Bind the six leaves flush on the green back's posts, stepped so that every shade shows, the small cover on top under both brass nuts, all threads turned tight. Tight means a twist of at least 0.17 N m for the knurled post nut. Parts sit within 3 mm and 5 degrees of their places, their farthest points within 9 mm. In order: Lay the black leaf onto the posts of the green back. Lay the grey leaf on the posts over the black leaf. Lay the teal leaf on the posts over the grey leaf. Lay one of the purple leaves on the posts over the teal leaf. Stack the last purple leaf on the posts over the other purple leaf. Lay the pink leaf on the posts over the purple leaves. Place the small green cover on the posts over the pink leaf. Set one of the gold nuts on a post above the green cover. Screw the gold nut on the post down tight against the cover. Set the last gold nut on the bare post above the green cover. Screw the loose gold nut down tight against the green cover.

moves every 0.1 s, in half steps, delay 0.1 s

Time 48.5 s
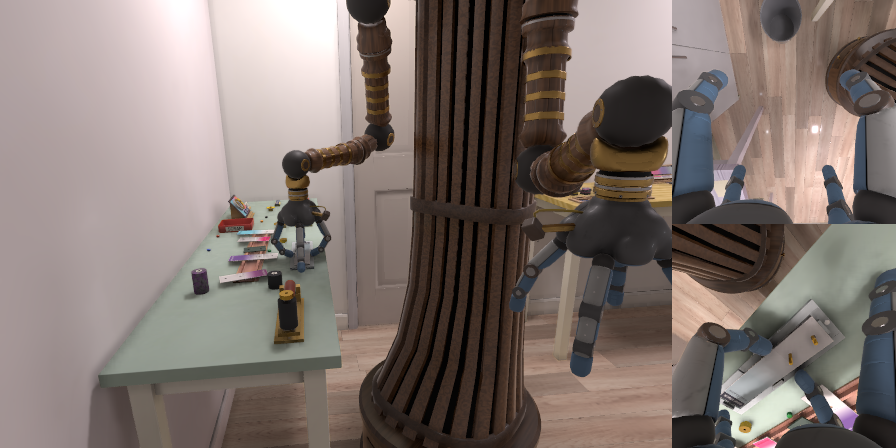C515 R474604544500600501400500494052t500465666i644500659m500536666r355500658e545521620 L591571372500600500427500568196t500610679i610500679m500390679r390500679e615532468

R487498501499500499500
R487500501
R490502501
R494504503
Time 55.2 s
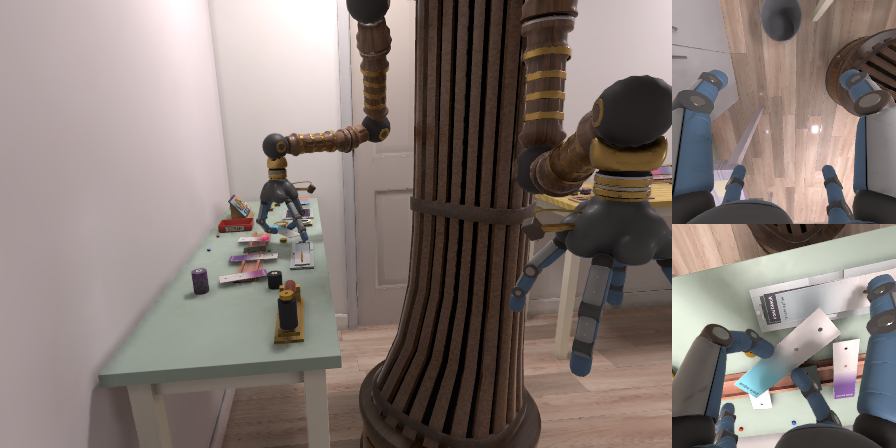C515 R460593568500600500414500449039t500469663i636500665m500527663r364500665e547517626 L591571372500600500427500568196t500610679i610500679m500390679r390500679e615532468

R558504414499556499500e529526446
R549508427499548499500e520520455
R536518448499534499500
R523522469499520499500
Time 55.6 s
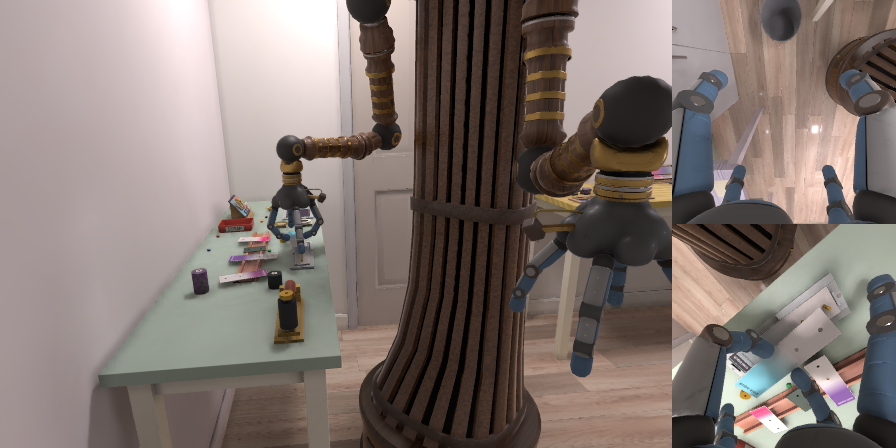C515 R472594550499600500401499488039t500469663i636500665m500527663r363500665e552521616 L591571372500600500427500568196t500610679i610500679m500390679r390500679e615532468

R511520489
R504514499
hold
hold
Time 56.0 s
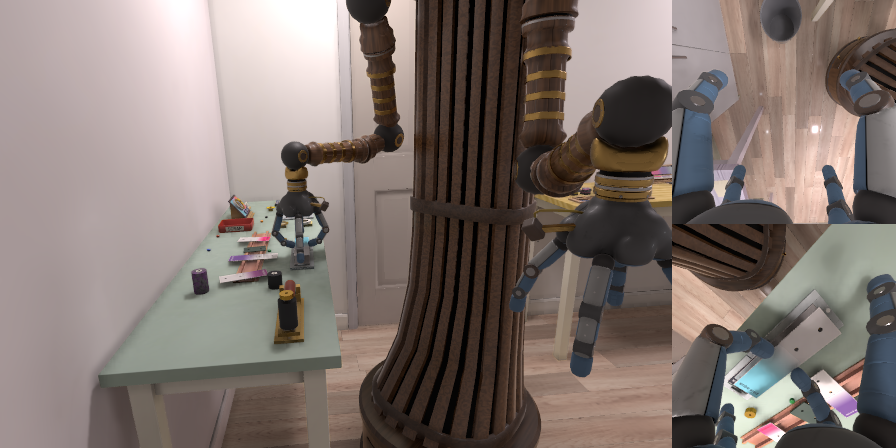C515 R474598547500600500400500493039t500469663i636500665m500527663r363500665e552521615 L591571372500600500427500568196t500610679i610500679m500390679r390500679e615532468

Rt500501500
hold
hold
hold
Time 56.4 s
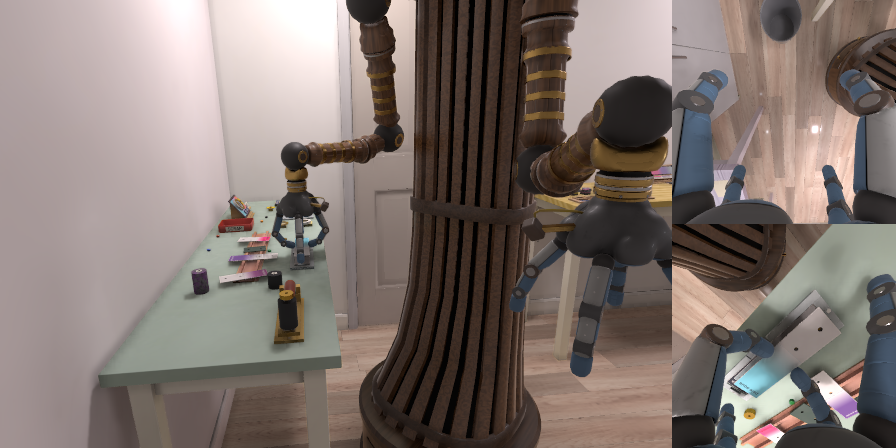C515 R474598547500600500400500493039t500468663i636500665m500526663r363500665e552521615 L591571372500600500427500568196t500610679i610500679m500390679r390500679e615532468

R500500503
R499500504
hold
hold
hold
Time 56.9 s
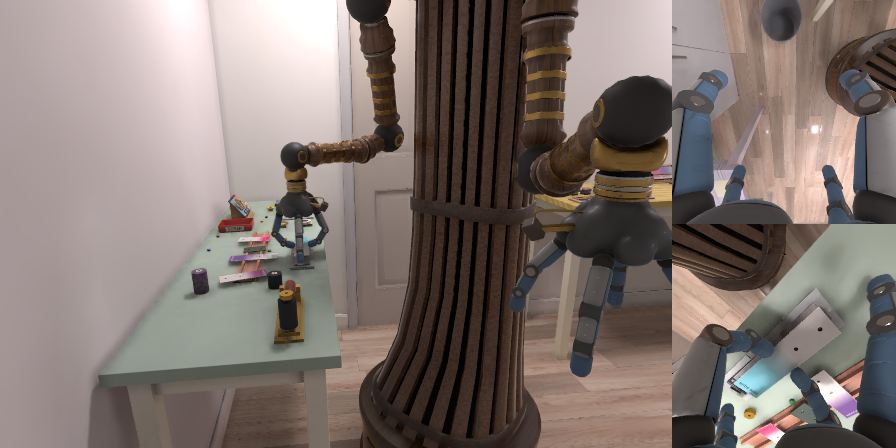C515 R473598548500600500400500493039t500468663i636500665m500526663r363500665e552521615 L591571372500600500427500568196t500610679i610500679m500390679r390500679e615532468

R501502501500502500500
hold
R500504500i501500500
R499504501
R501502501
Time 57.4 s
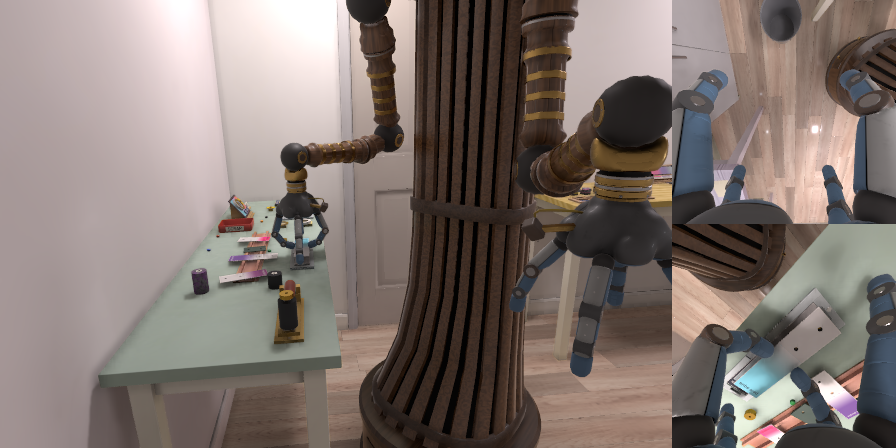C515 R473599548500600500400500494039t500468663i638500665m500526663r363500665e552522615 L591571372500600500427500568196t500610679i610500679m500390679r390500679e615532468

R506502500i502500498
R504506501i503500497
R500510503
R499512501i499500501
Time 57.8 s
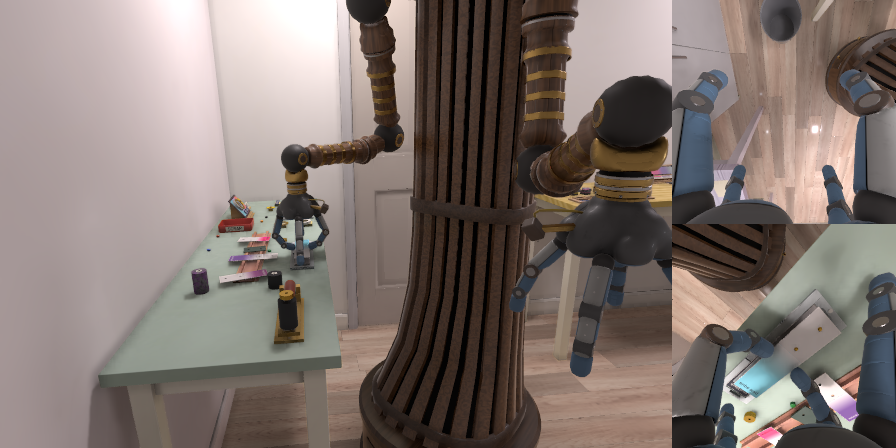C515 R474601548500600500400500494039t500468663i639500663m500526663r363500665e553522615 L591571372500600500427500568196t500610679i610500679m500390679r390500679e615532468

R499510501
R501506501
Ri499500500m499498498r499500499
R503502500i501500499
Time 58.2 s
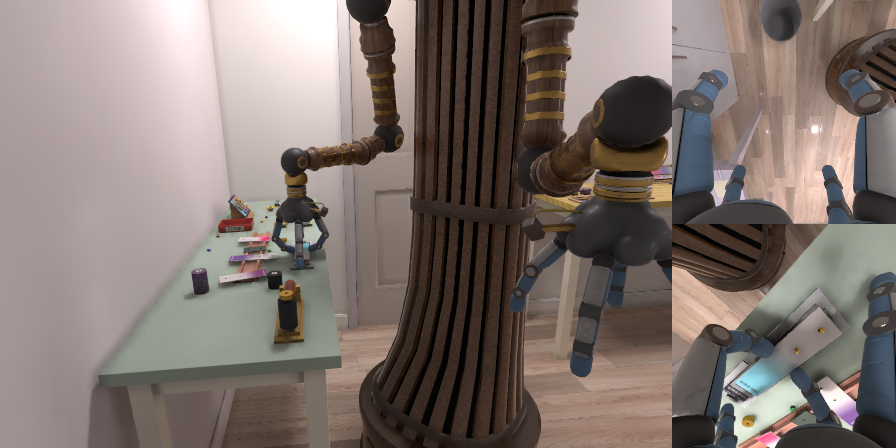C515 R474602548500600500400500494039t500468663i638500665m500526663r363500665e553522615 L591571372500600500427500568196t500610679i610500679m500390679r390500679e615532468

R503504500i501500499
hold
R501502504
R501504504500502500500
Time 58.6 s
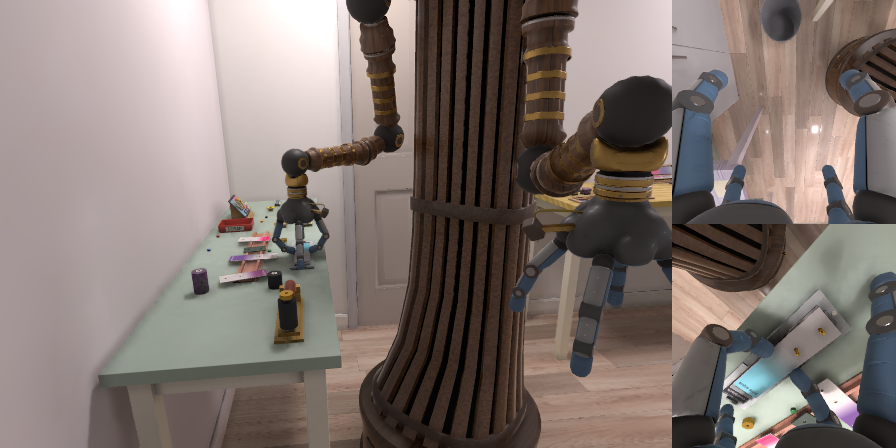C515 R474603548500600500400500494039t500468663i639500664m500527662r362500664e553522615 L591571372500600500427500568196t500610679i610500679m500390679r390500679e615532468

R501506501
R501504501
hold
R501500501
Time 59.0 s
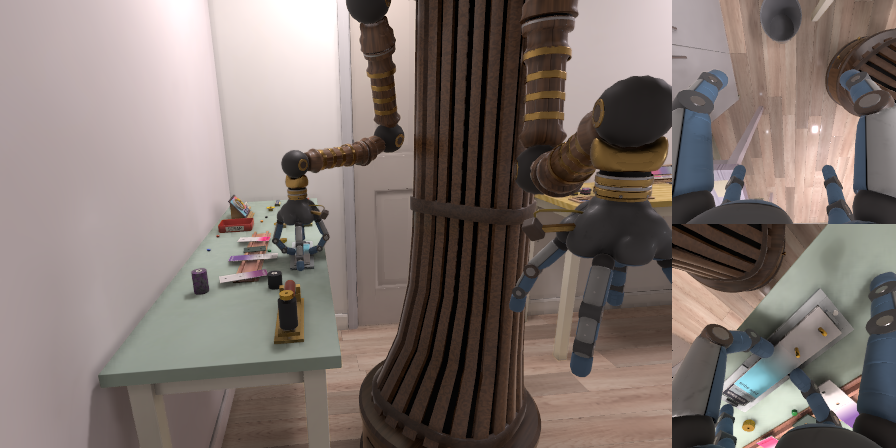C515 R474604548500600500400500495039t500468663i638500664m500527662r362500664e553522614 L591571372500600500427500568196t500610679i610500679m500390679r390500679e615532468

Ri499500501m501498499
Rt500501499
Ri499500500m500499500
Rt500499500i500500499m500501500
Rt500498500i501500499
Rt500497501m500503500
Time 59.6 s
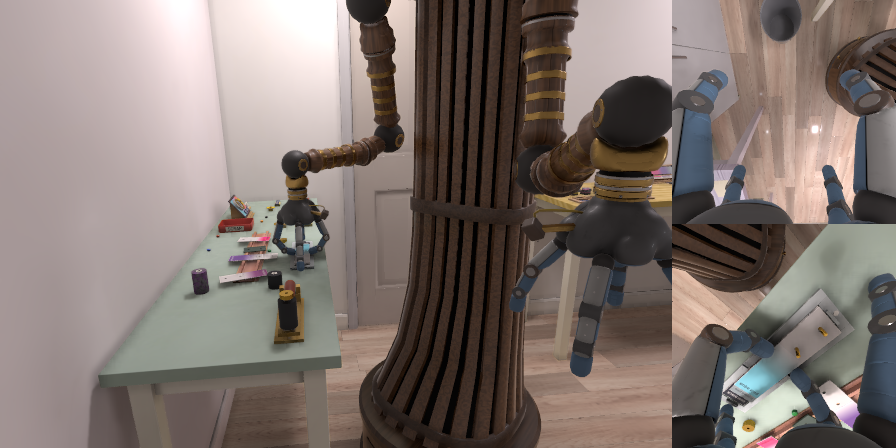C515 R474604548500600500400500495040t500467663i638500664m500527663r362500664e553522614 L591571372500600500427500568196t500610679i610500679m500390679r390500679e615532468

Rt500497502m500503500
Rt500497502m500504500
Rt500499500
hold
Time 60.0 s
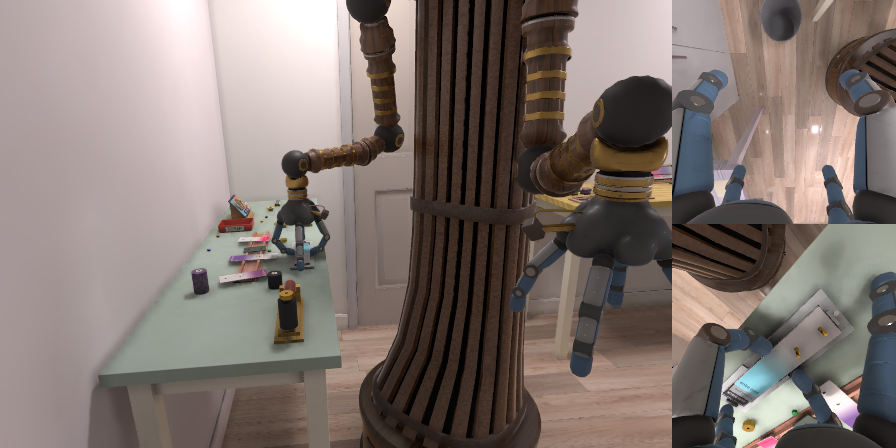C515 R474604548500600500400500495048t500464665i639500664m500531663r362500664e553522614 L591571372500600500427500568196t500610679i610500679m500390679r390500679e615532468

hold
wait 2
R496490501500494500500
R490478501500486500500
R480462500500472500500t500501500i503500498m500502501r497500498
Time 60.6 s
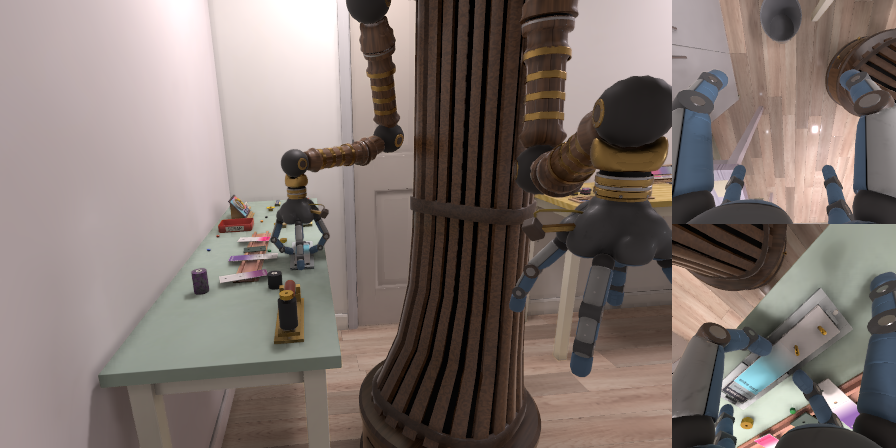C515 R473602548500600500401500490048t500464664i639500664m500532663r362500664e552522615 L591571372500600500427500568196t500610679i610500679m500390679r390500679e615532468

R467454498500460500500i505500496r494500496
R460462497500452500500i505500496m500502501r494500495e453506504
R456478498500446500500i504500496r496500496
R455490500500442500500r497500497
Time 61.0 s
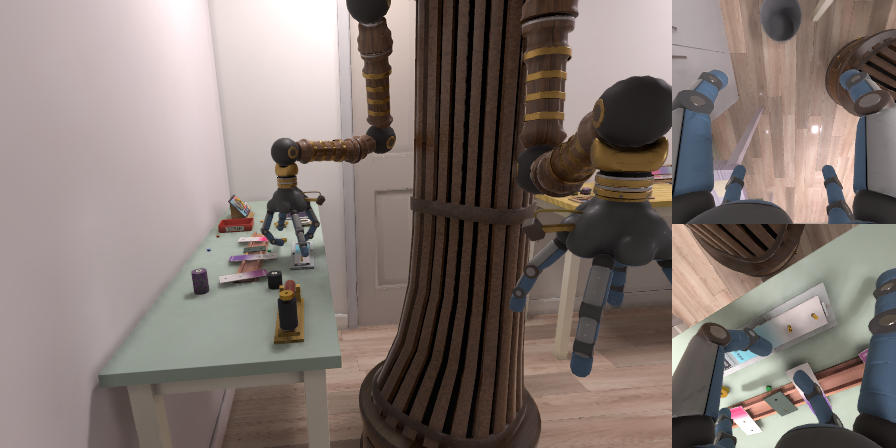C515 R464594547500600500411500455049t500465664i644500659m500534663r356500659e542523616 L591571372500600500427500568196t500610679i610500679m500390679r390500679e615533468

R455496497500442500500i502500498
R455498497500442500500
R455500497499442501500e450500501
R455500497500442503500e450498504
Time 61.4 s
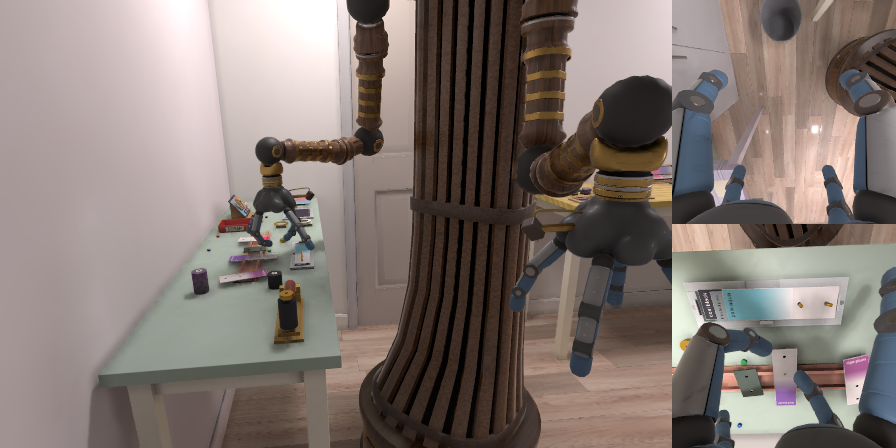C515 R454594546501600500440500420049t500466664i646500657m500534664r355500658e532524615 L591571372500600500427500568196t500610679i610500679m500390679r390500679e615533468

R455498497500442503500e450498501
R456500498499442501500e450496501
R456502498499444501500e450494501
R460510497500450503500e453492501
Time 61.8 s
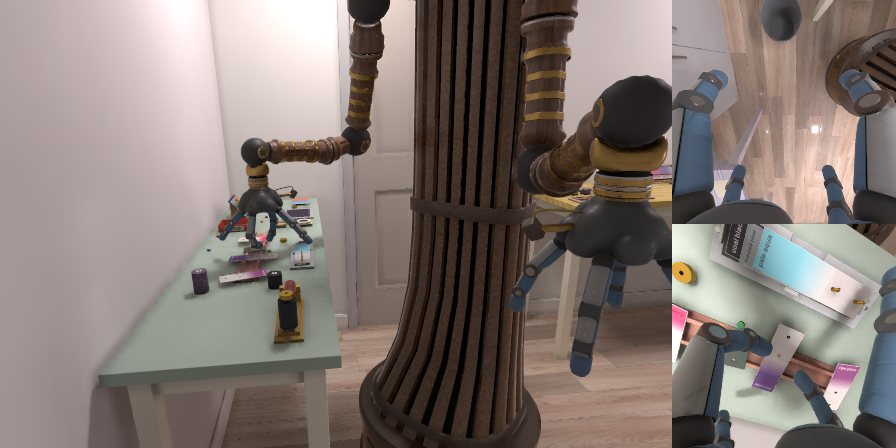C515 R443594545501600500482500402049t500466664i646500657m500534664r355500658e520523615 L591571372500600500427500568196t500610679i610500679m500390679r390500679e615532468

R467520498500456503500
R477530500500470503500
R487534501499482501500
R496528501
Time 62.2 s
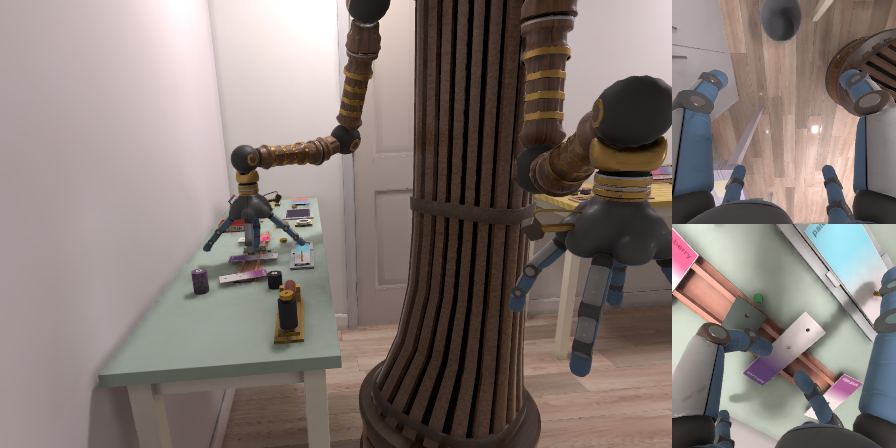C515 R438601545501600500507500400049t500466664i646500657m500534664r355500658e514522615 L591571372500600500427500568196t500610679i610500679m500390679r390500679e615532468

R500516503
R503506500501500501500
hold
hold
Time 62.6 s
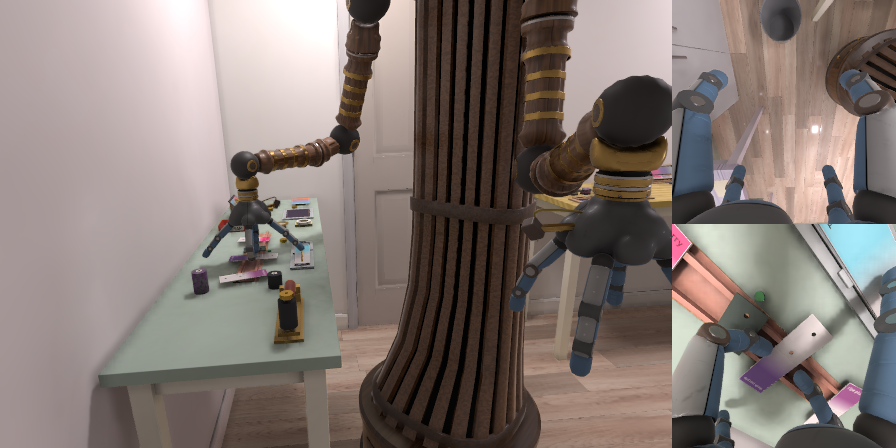C515 R437603545500600500508500400049t500466664i646500657m500534664r355500658e513522615 L591571372500600500427500568196t500610679i610500679m500390679r390500679e615532468

hold
R501506501500502500500t500505499m500496500
R501512501500504500500
R500508500m500496499
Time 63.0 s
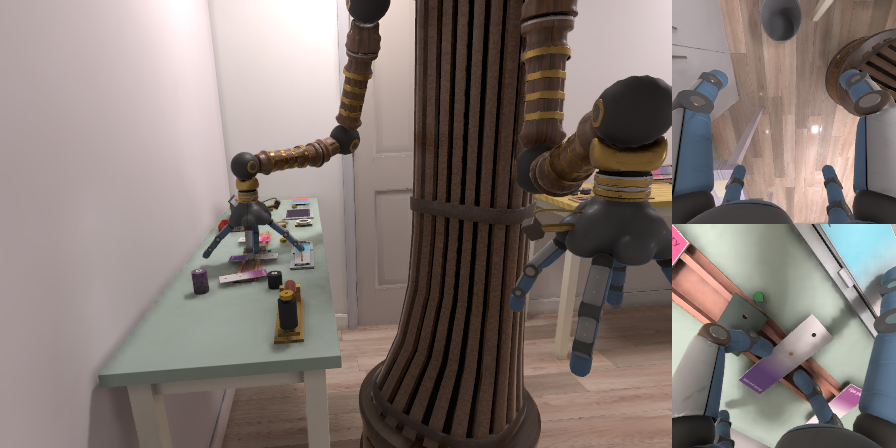C515 R437605545500600500506500400043t500469663i646500657m500531664r355500658e514522614 L591571372500600500427500568196t500610679i610500679m500390679r390500679e615532468

Rm500494499
Rt500497500i499500501m500497498r500500501
Rt500499499i495500505m500496497r505500504
Ri493500506r508500506
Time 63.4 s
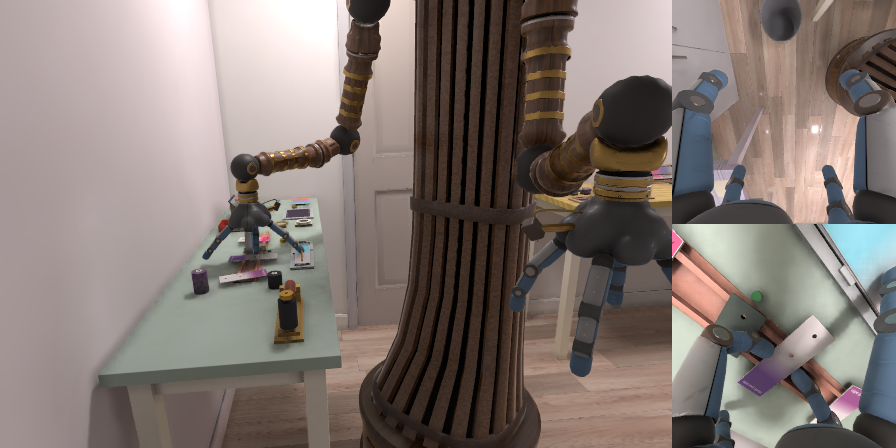C515 R437605545500600500506500400041t500468663i645500658m500528662r355500659e514522614 L591571372500600500427500568196t500610679i610500679m500390679r390500679e615532468

Rt500504498i492500506m500496499r508500506
Ri492500506r507500505
R501500501i492500506r506500504
R501500501t500502499i492500506r505500504
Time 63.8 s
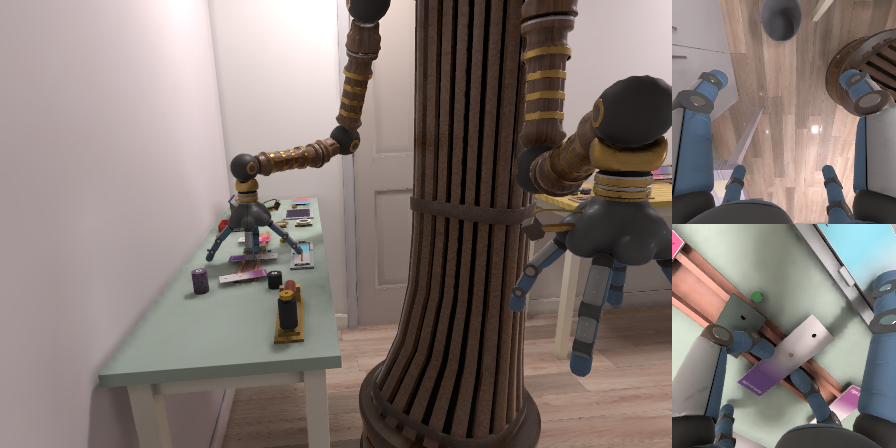C515 R437605545501600500506500400039t500469663i640500662m500527662r365500665e514522614 L591571372500600500427500568196t500610679i610500679m500390679r390500679e615532468

R501496501m500497499r504500503
R500490503t500501499i492500506r503500503
R500484503r502500501
R501476501500502500500i496500503m500498499r499500500
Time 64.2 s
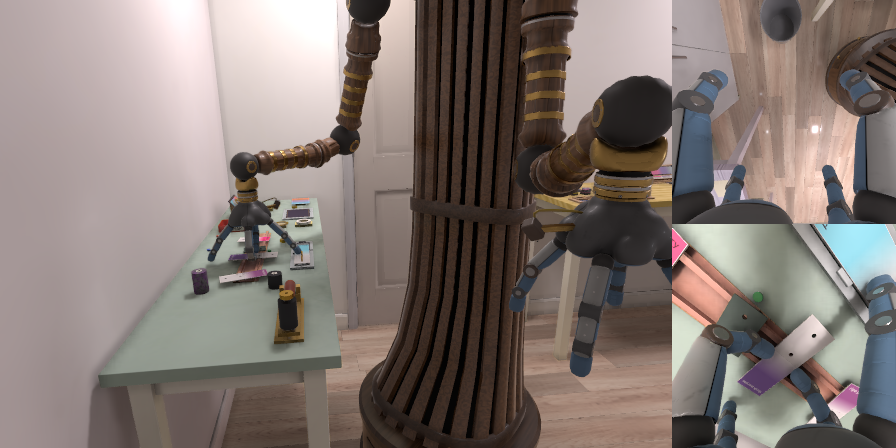C515 R437603545501600500506500400039t500469662i633500668m500527663r369500669e514522614 L591571372500600500427500568196t500610679i610500679m500390679r390500679e615532468

R506464500500506500500i499500500r498500499
R514456500500514500500i502500499r497500498
R525462500500526500500i503500498
R534474500500538500500r498500498
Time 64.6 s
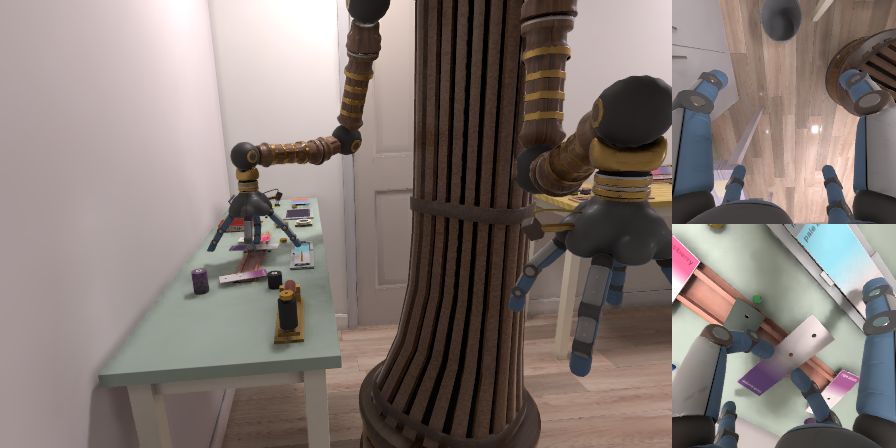C515 R440595545501600500494500400039t500469662i634500667m500527663r366500667e517522615 L591571372500600500427500568196t500610679i610500679m500390679r390500679e615532468

R540486500500548500500i501500499
R545494500500554500500r498500499
R548500500500558500500i501500499e542504497
R548500500500558500500i501500499
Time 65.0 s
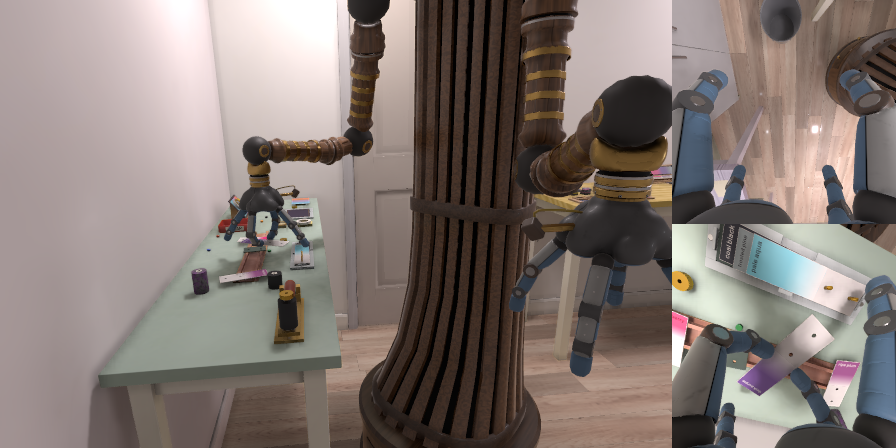C515 R450593545500600500455500411039t500469662i635500666m500527663r364500665e528524614 L591571372500600500427500568196t500610679i610500679m500390679r390500679e615532468

R548500500501556499500
R549500502500556497500
R548498500499556499500
R548498500500556500500
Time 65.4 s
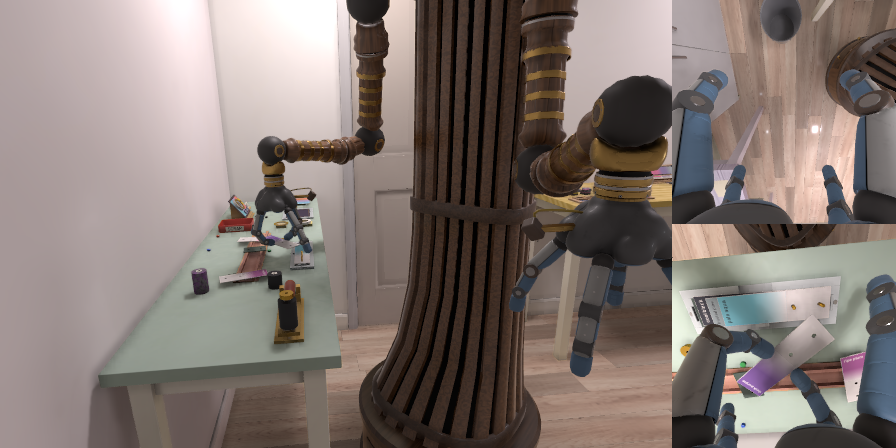C515 R460593545500600500421500439039t500469662i636500666m500527663r364500666e538524614 L591571372500600500427500568196t500610679i610500679m500390679r390500679e615532468

R547500502500558500500
R547500502499556499500e540496500
R544504502500550497500e534496500
R537510500501542499500e530496499
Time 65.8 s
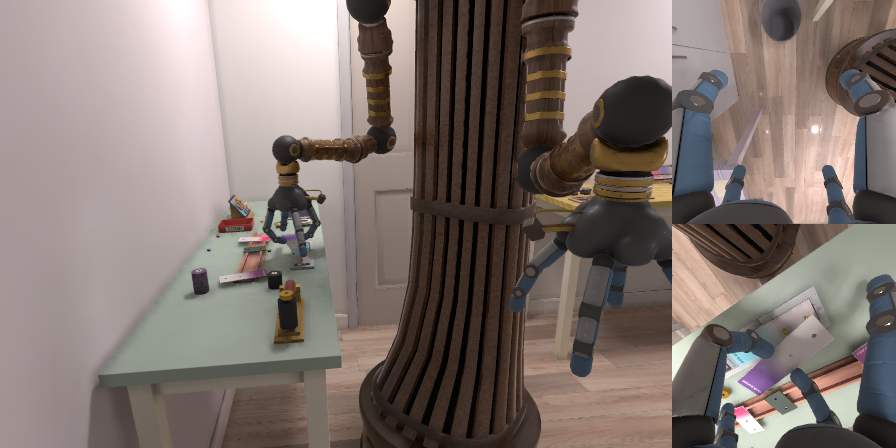C515 R470594545500600500403500478039t500469662i636500665m500527663r364500666e548523615 L591571372500600500427500568196t500610679i610500679m500390679r390500679e615532468

R525518503500530500500
R517522503499518499500
R507520501499508499500
R501512501
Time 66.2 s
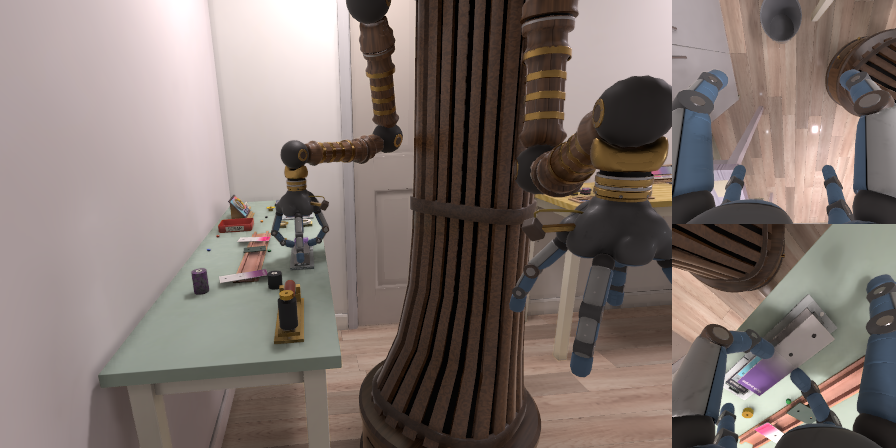C515 R474598545500600500400500494039t500469662i636500665m500527663r364500666e551522614 L591571372500600500427500568196t500610679i610500679m500390679r390500679e615532468

hold
hold
R501500501
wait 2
R500500500
R500502500
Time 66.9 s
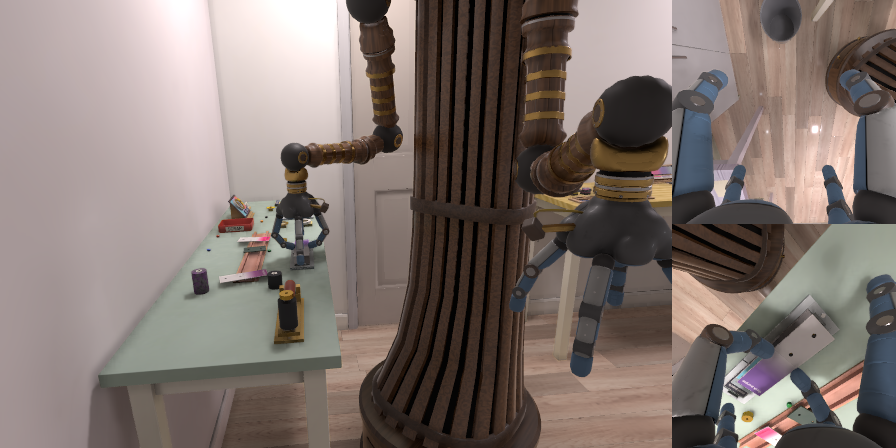C515 R474599545500600500400500494039t500469662i636500665m500527663r364500666e551522614 L591571372500600500427500568196t500610679i610500679m500390679r390500679e615532468

R500504503i501500499r499500499
R500504503
R501502501
R504502499
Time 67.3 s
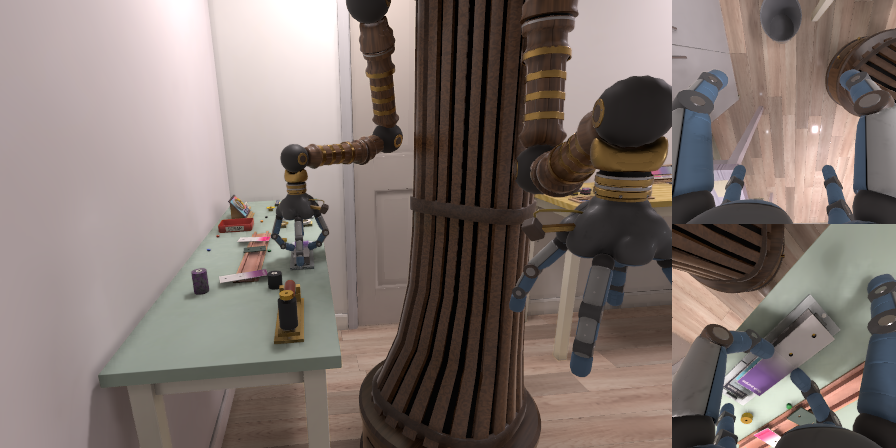C515 R474600545500600500400500494039t500469662i636500665m500527663r363500665e551522614 L591571372500600500427500568196t500610679i610500679m500390679r390500679e615532468

R503506500
R500512503
R500512503
R500508503
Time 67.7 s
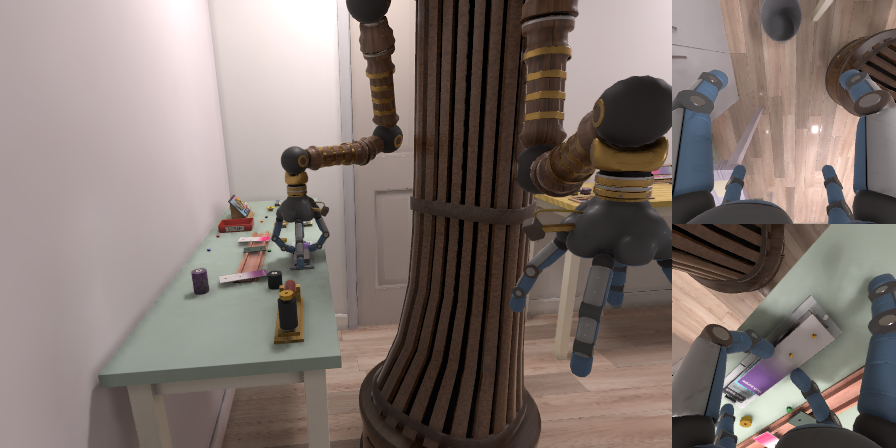C515 R474602545500600500400500494039t500469662i637500665m500527663r363500665e551522614 L591571372500600500427500568196t500610679i610500679m500390679r390500679e615532468

R500504500
R501504499
R503502500
R504502501
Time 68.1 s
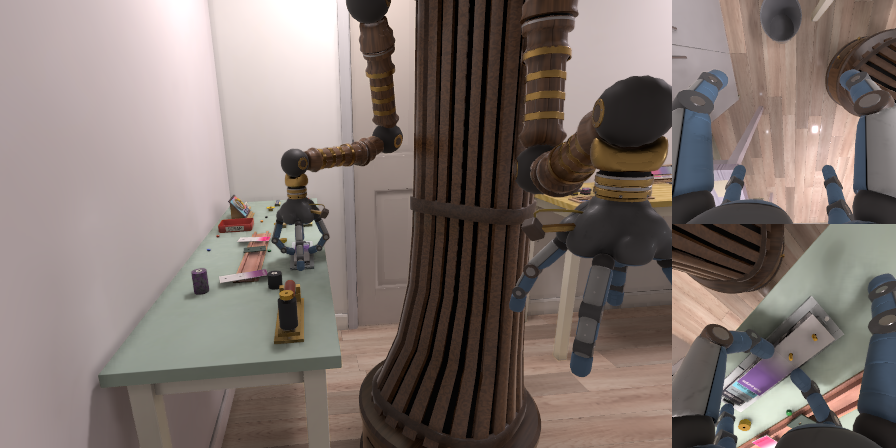C515 R474603545500600500400500494039t500469662i637500665m500527663r363500665e551522614 L591571372500600500427500568196t500610679i610500679m500390679r390500679e615532468

R503502503
R501502504
R500504503
hold
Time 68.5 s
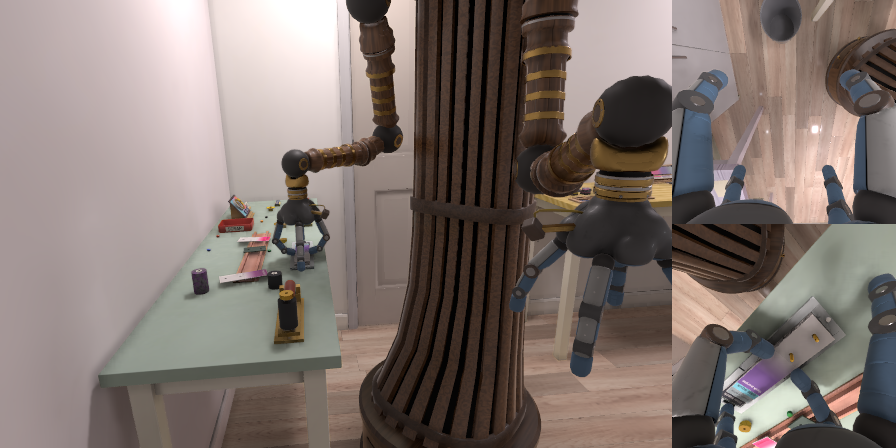C515 R474604545500600500400500494039t500469662i637500665m500527663r363500665e551522614 L591571372500600500427500568196t500610679i610500679m500390679r390500679e615532468

R500502500
hold
hold
hold
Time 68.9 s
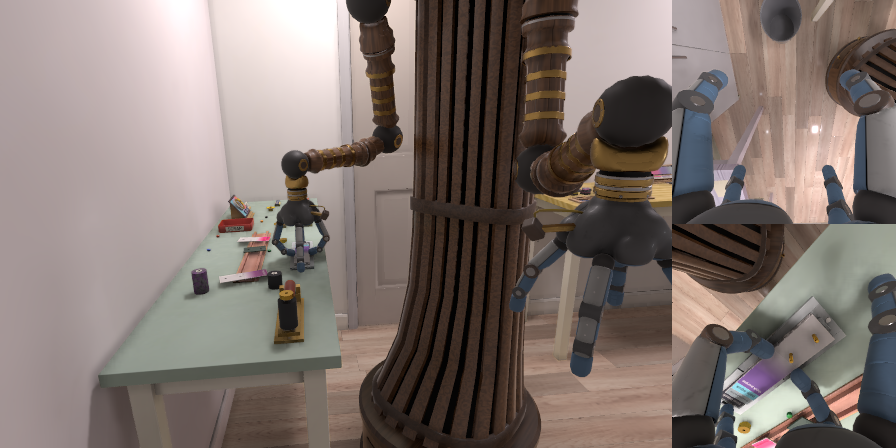C515 R474604545500600500400500494039t500469662i637500665m500527663r363500665e551522614 L591571372500600500427500568196t500610679i610500679m500390679r390500679e615532468

Rt500501500m500499500
Rt500499500m500499500
Rm500501500
Rt500498500m500502500
Rt500498500m500504500
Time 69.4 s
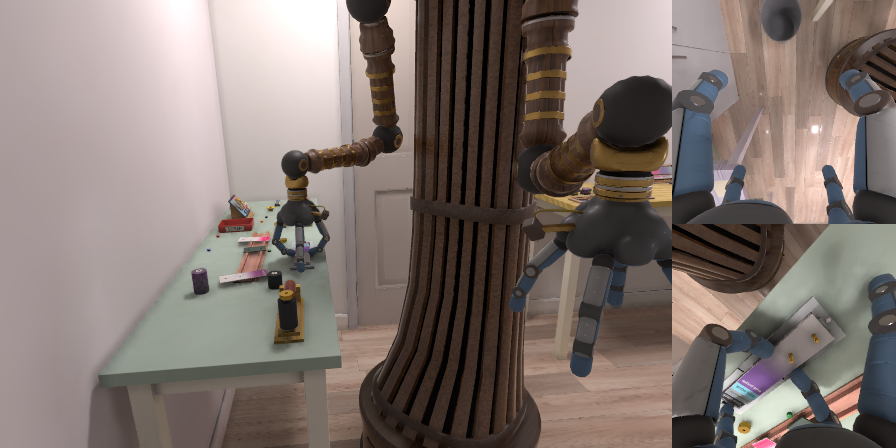C515 R474604545500600500400500494040t500468662i637500665m500527663r363500665e551522614 L591571372500600500427500568196t500610679i610500679m500390679r390500679e615532468

Rt500498501m500504500
hold
Rm500502500
R501494501
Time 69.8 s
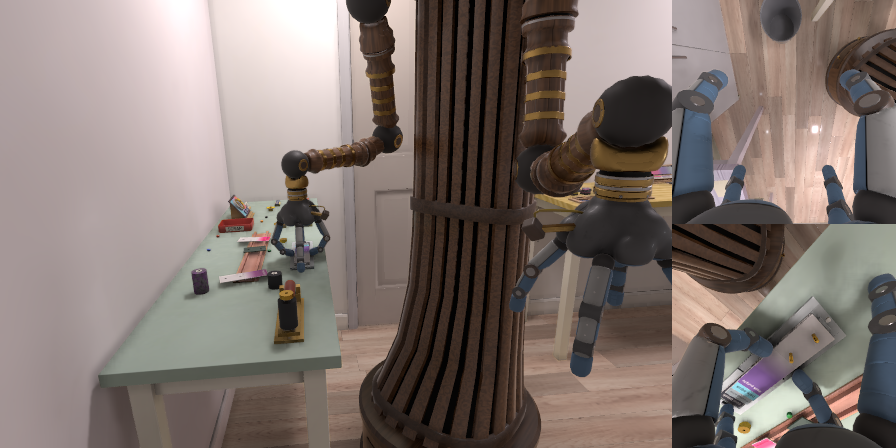C515 R474604545500600500400500494046t500466663i637500665m500531663r363500665e551522614 L591571372500600500427500568196t500610679i610500679m500390679r390500679e615532468

R501484501
R496468499500504500500i503500498m500502501r497500498
R487450490500512500500i506500496m500502501r494500496
R473446479500524500500i507500495r494500495
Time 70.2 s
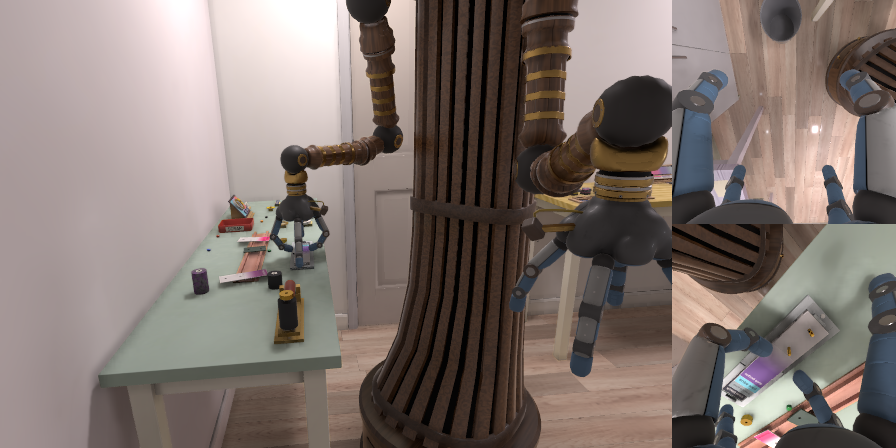C515 R473597544500600500400500498048t500466663i640500662m500533663r359500662e551523612 L591571372500600500427500568196t500610679i610500679m500390679r390500679e615532468

R455454463500538500500i505500496r496500496
R439470447500552500500i503500497r496500496
R430486437501562499500
R424494435501566499500r495500496
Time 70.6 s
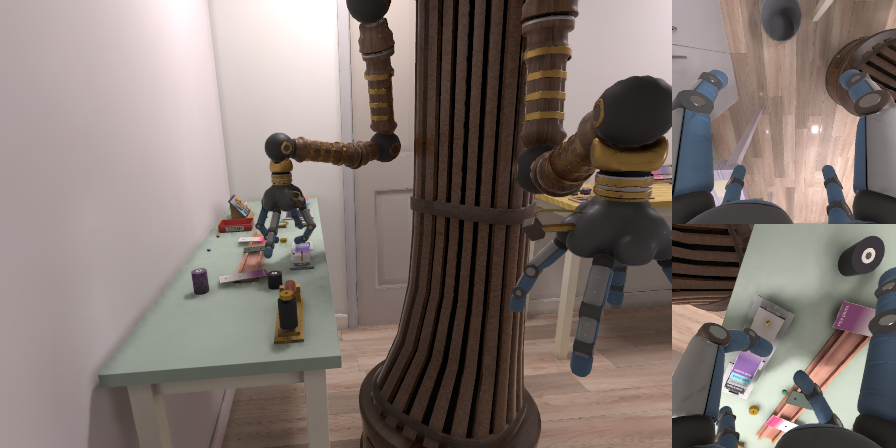C515 R460590533501600500407501535048t500466663i645500658m500534663r359500662e544530593 L591571372500600500427500568196t500610679i610500679m500390679r390500679e615532468

R423498433501566501500r495500496
R424498435500566503500
R424498435500566503500
R428502439499562501500
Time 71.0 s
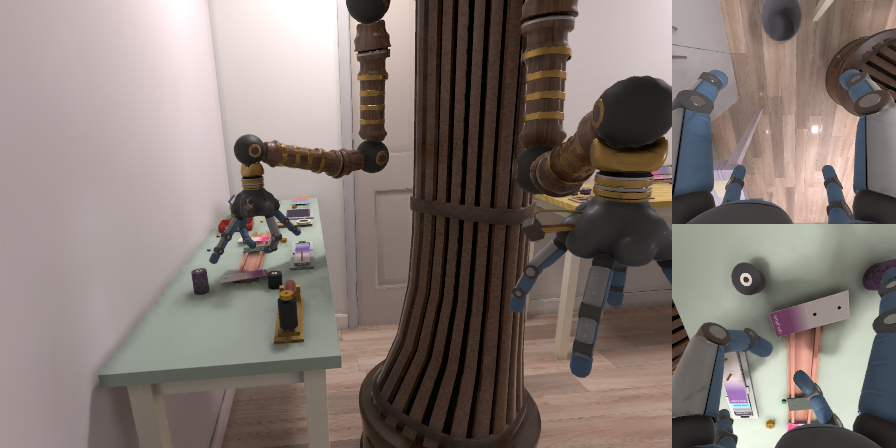C515 R442590518501600500437500577048t500466663i646500658m500534663r355500659e530534572 L591571372500600500427500568196t500610679i610500679m500390679r390500679e615532468

R435508446499556501500
R451518459500544503500
R469532474500528503500
R486540486499514501500
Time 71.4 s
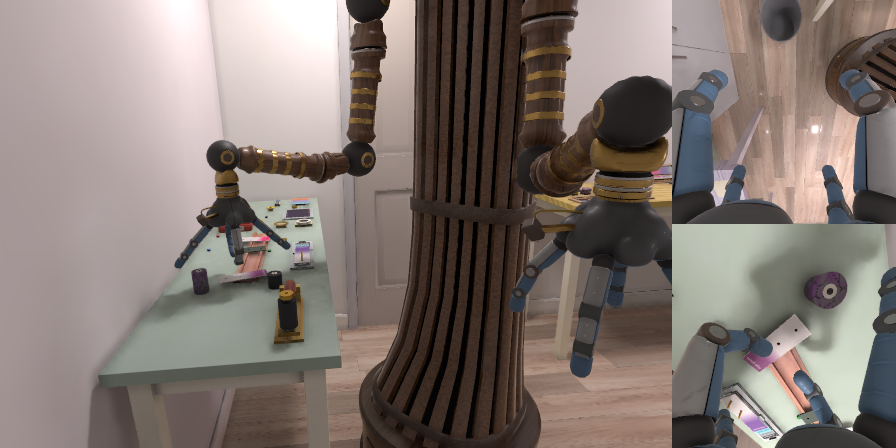C515 R431594508501600500465500594048t500466663i646500658m500534663r355500659e522533561 L591571372500600500427500568196t500610679i610500679m500390679r390500679e615532468

R497542497
R501536501
R503524503
R501512501
